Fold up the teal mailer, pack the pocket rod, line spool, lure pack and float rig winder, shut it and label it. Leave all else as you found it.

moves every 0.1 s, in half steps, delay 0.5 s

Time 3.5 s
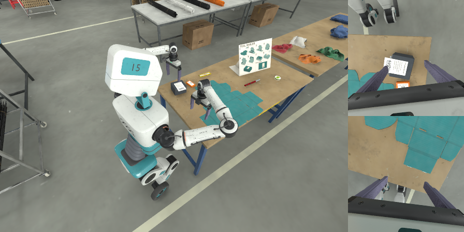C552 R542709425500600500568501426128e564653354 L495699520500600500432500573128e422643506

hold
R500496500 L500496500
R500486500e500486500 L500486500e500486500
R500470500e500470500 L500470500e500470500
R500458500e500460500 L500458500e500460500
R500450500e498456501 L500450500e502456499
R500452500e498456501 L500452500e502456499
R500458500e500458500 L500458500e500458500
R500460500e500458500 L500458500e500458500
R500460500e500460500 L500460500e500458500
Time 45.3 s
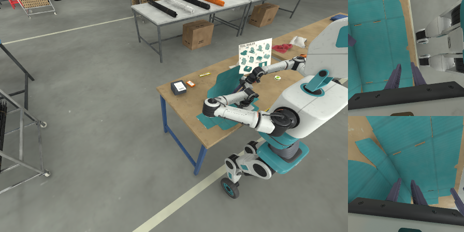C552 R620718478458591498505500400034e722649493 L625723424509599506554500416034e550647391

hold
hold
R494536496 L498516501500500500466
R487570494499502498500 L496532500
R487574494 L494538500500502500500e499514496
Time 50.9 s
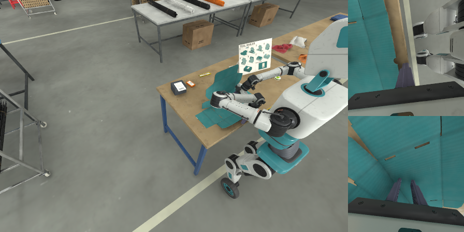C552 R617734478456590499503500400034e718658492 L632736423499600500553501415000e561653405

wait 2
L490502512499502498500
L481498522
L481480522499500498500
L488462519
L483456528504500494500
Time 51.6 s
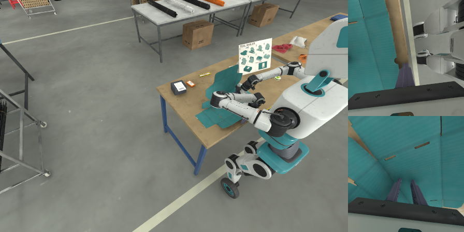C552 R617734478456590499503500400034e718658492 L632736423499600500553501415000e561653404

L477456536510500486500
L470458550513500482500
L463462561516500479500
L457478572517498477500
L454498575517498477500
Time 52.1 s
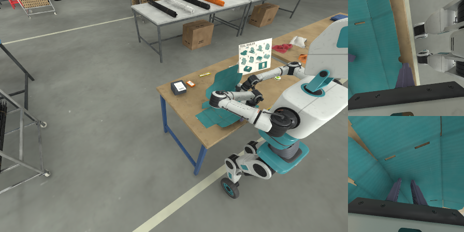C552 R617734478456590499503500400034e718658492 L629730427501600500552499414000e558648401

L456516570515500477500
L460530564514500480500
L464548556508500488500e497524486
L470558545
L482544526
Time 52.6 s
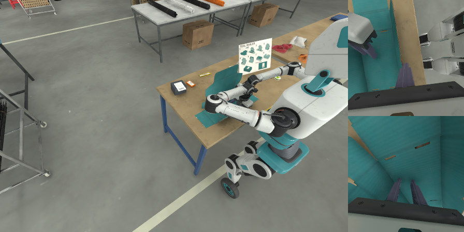C552 R617734478456590499503500400034e718658492 L621720440521597512552499415000e547648385

hold
hold
hold
L490524512
hold
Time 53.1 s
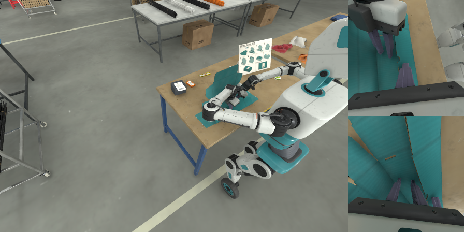C552 R617734478456590499503501400034e718658491 L613727453534592518551498414000e546653382

hold
hold
hold
hold
hold
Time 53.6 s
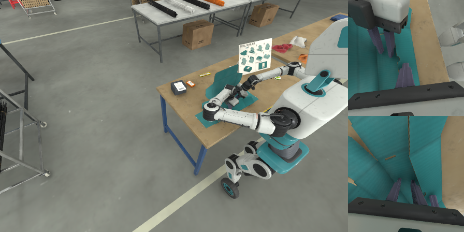C552 R617734478456590499503501400034e718658492 L613728454534592518551498414000e546653382

L494512507
L504488488
L516464468501498502500
L523464448496500508500
L521476437493500511500
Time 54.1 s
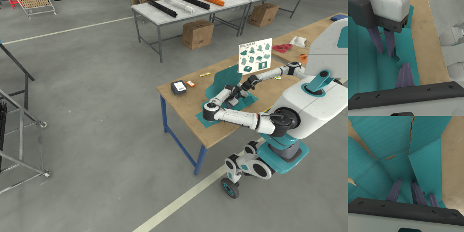C552 R617734478456590499503500400034e718658492 L613728454533592518551499414000e547654382

L502494426499500498500
L482508419508500482500
L468516420512500476500
L460520427512500476500
L453524432512500476500
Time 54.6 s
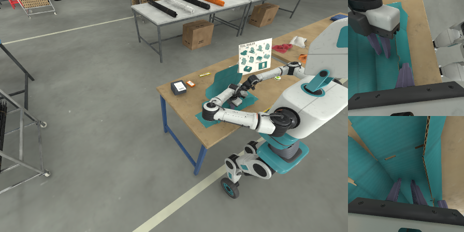C552 R617734478456590499503500400034e718658492 L617721446529594518552500414000e545649379

L447526434512502476500
L446528437512502476500
L448526442511500479500
L468516465508500488500
L488506492
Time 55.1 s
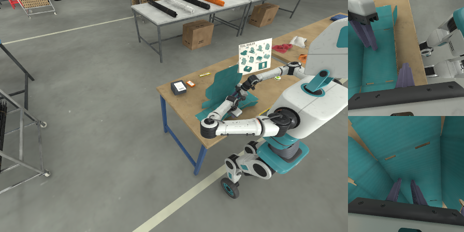C552 R617734478456590499503500400034e718658492 L610724425544586527552500415000e540651341

hold
hold
hold
hold
L500502500
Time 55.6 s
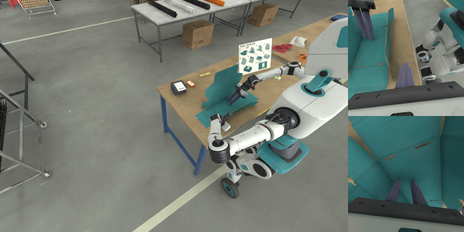C552 R617734478456590499503500400034e718658492 L598729410557574536553500415000e546648320

L502502499
hold
hold
hold
L470516522502500493500
L442528543505500490500
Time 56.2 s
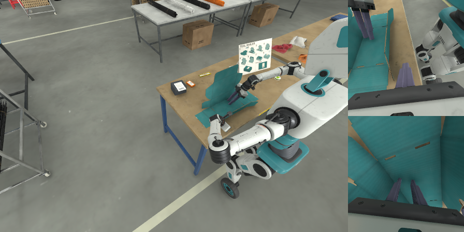C552 R617734478456590499503500400034e718658492 L599729410557574535552500415000e546648320

L435522559
L443508564e484516555
L458502571500500500500e485514563
L476502578e487516569
L502502580
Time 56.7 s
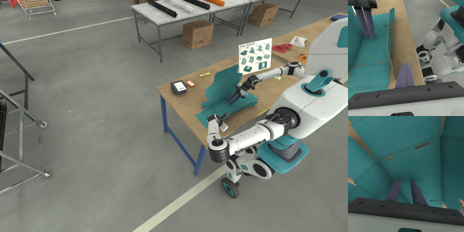C552 R617734478456590499503500400034e718658492 L593732415560571536552500415000e544650324

L526502576
L550502560
L566502539
L575500512
L574500491
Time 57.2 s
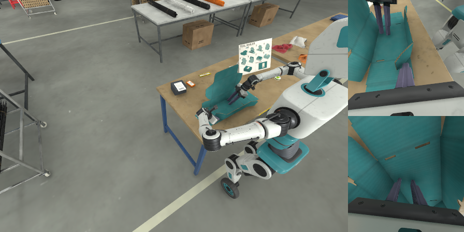C552 R617734478456590499503500400034e718658492 L585733434561570536551499414000e541655342

L545500489
L515502494
hold
hold
hold
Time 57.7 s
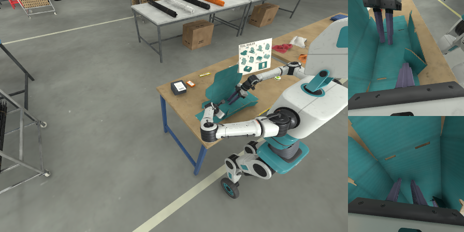C552 R617734478456590499503500400034e718658492 L602733442560571537552500415000e541657351

hold
hold
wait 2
L491502504
L454504509
L415504513
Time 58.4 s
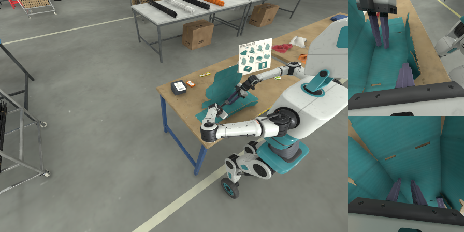C552 R617734478456590499503500400034e718658492 L604733441561571537552500415000e541657351

L402500496
L402496479
L401494488e499488485
L402492511
L405496538
L410502557
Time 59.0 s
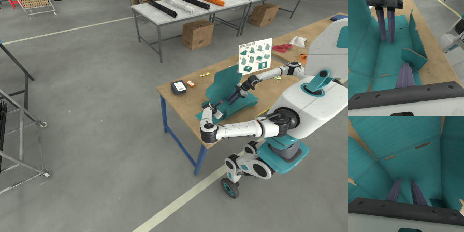C552 R617734478456590499503500400034e718658492 L589733441561570536552500414000e541657348

L415504568
L420504571
L436506569
L455508568
L473510566
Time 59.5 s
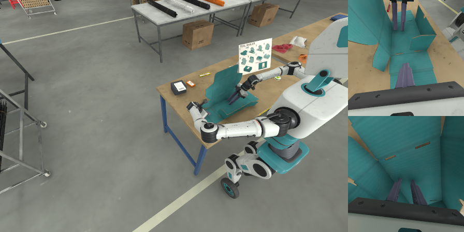C552 R617734478456590499503500400034e718658492 L563731446561570536552499414000e541657354

L513510563
L546512553
L554510514
L548508473501496502500e462486422
L537504450500486500500
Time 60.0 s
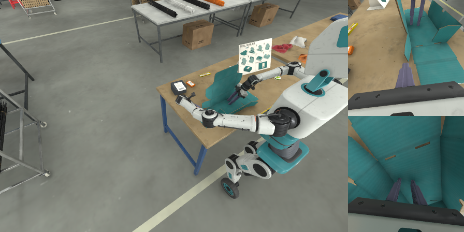C552 R617734478456590499503500400034e718658492 L548732464562570536551499414000e548662381

L536504444499476498500
L542508448497466499500
L550510456497456499500
L549506466500454500500
L539500483500464500500e495466453
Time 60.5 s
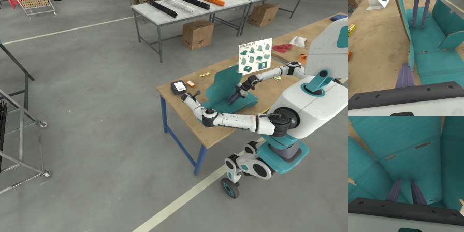C552 R617734478456590499503500400034e718658492 L559732464559571540556500417000e544660371

L531500497499476498500e496470489
L525502503499480498500
L526504501499480498500
L526502501499480498500e498484507
L529502504497482499500e500496511
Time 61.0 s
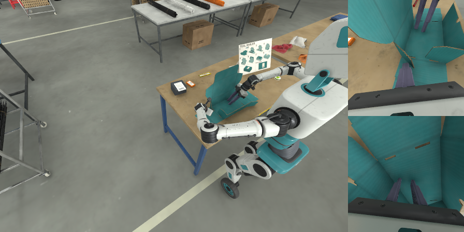C552 R617734478456590499503500400034e718658492 L571733453540571558582501443000e540653347

L529502515497482499500e500512513
L527504520499482498500
L524502523499480498500
L522502524500480500500
L521500544502486499500
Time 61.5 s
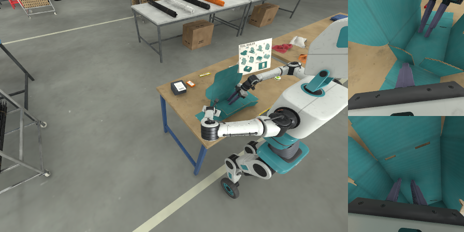C552 R617734478456590499503500400034e718658492 L579733454528571565591500460000e539648348

L519500568
L512500560500498500500
hold
L498502505
hold
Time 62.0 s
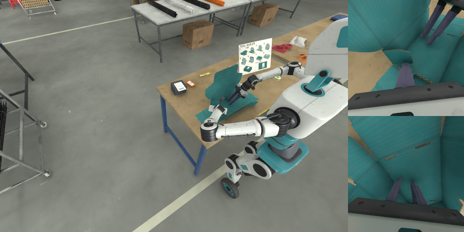C552 R617734478456590499503500400034e718658492 L586733461518571568597500475000e541658353

hold
hold
hold
hold
hold
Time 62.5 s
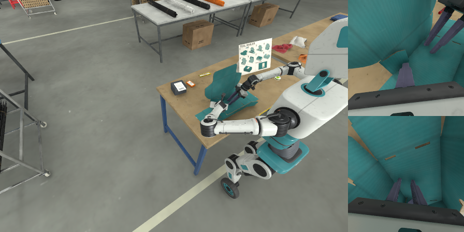C552 R617734478456590499503500400034e718658492 L588733468517571569597500476000e542660360

L498502501
L488502473500502500500
L475502434500508500500
L473504433497512499500e488456440
L475502462497516499500
R509534495 L474502482499520498500
L473502485500520500500
L468500484498518501500e498472494
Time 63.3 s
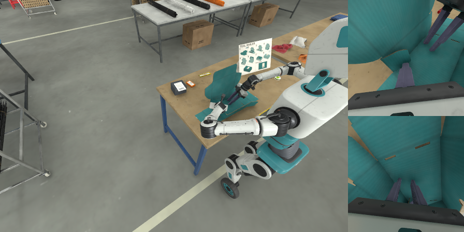C552 R617734478456590499503500400034e718658492 L585733461519571568596500474000e541658353

R507528495 L475490484496516501500e499484481
R506510498500502494500 L492458478493512503500e499472475
R506486500 L506430476488508507500
R513446500 L519420482484504508500
R514408503 L532420494480504510500
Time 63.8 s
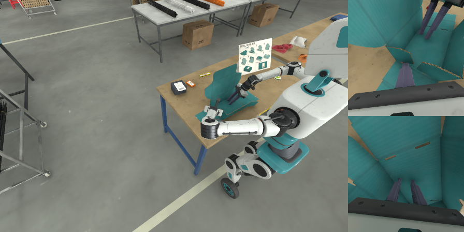C552 R617734478456590499503500400034e718658492 L578733453530571564591500458000e539646349

R518402502e522444507 L541430508479502512500
R523410498498498501500 L550446520479500512500
R533424492498494501500 L563468530482500509500
R547446484499490503500 L571492535484500508500
R564472472498484507500 L577510539488500507500e527470612
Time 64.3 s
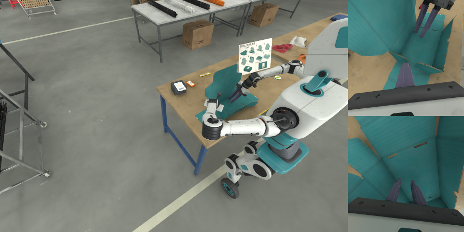C552 R619723478458591499502500400034e720653493 L580715448530580553588499452000e539636345

R580492462497478510500 L569516536491500505500e530478598
R587500459495476510500 L540510521
R587502459497476510500
R584504458495474510500
R583506460494474513500
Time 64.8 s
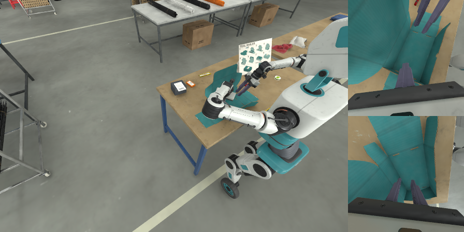C552 R630705474456589495510500401034e734644492 L597708457522590539588499452000e543625371

R581512465493474515500
R578516469493474515500
R577518471491472516500
R566516475490474514500
R536510488495486508500
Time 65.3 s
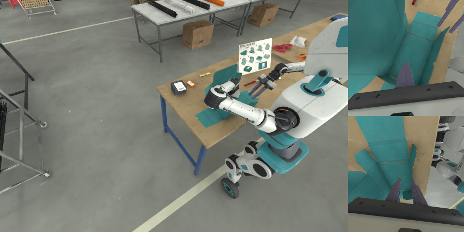C552 R654706463448584482533500406034e764646478 L602709459521590537588500452000e546624377

hold
hold
hold
hold
R500500500
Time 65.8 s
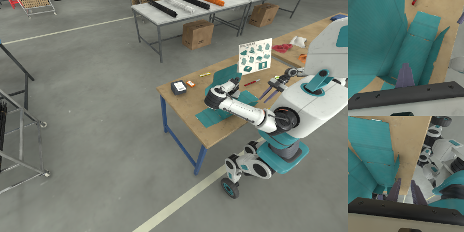C552 R672709457443574465552500414034e781643461 L603709459521590537588500452000e546624377

hold
L502498499
hold
L500500500
hold
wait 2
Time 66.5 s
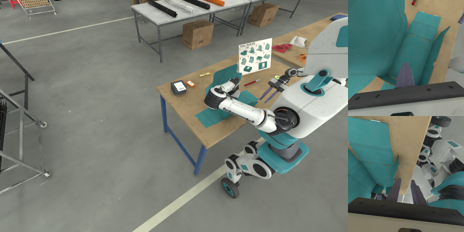C552 R672709457443575465552499415034e781643462 L603709459521590537588500452000e546624377

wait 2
R500520500499500503466 L505542507500502500538
R500538500 L510584515
R501546502499500503500 L511600519
R501544504499500503500 L511592517500500500500e514546542
R501544502499500503500 L507570508e511534528
R499544503499502503500 L503546501e505526513
R501544502499502503500 L499534498e503518507
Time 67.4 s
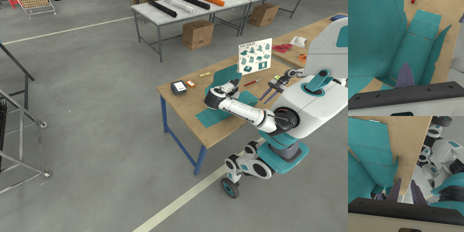C552 R672714456443574464552499415034e781643462 L604719461521591537587500451000e546629382

R500542504499500503500 L497530499e502516506
R489538528499500503500 L497532497e501520504
R475532552
R468518570e464518535
R466506575e460510536
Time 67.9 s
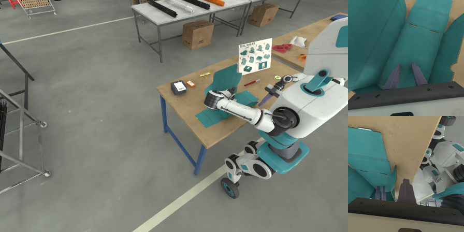C552 R672726457440572464552500414000e778646465 L605734463521590537587500451038e549637388

R454502566
R441502552
R428502531
R420500509
R426500481
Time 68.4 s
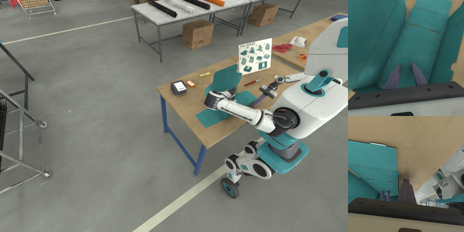C552 R666732470439570463552500414000e770651473 L605734463521590538587500451038e548637388

R438502459
R456502440
R475500433e486496508
R490500457e493492505
R497500486
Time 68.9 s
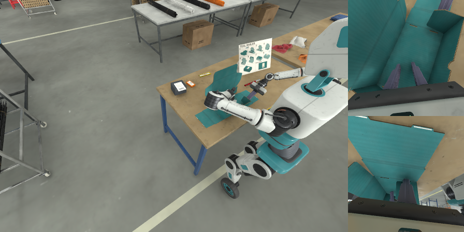C552 R647732475440571463552500415000e755656483 L605734463521590538587500451038e548637388

hold
hold
hold
hold
hold
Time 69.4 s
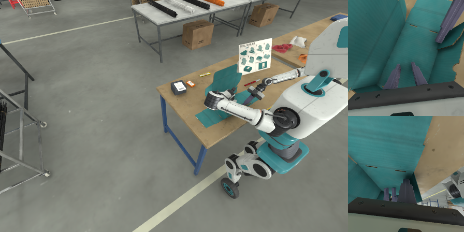C552 R641732463439571464551500414000e751656485 L605734463521590538587500451038e548637388

hold
hold
R501502508
R512504543
R528504581
R550500588
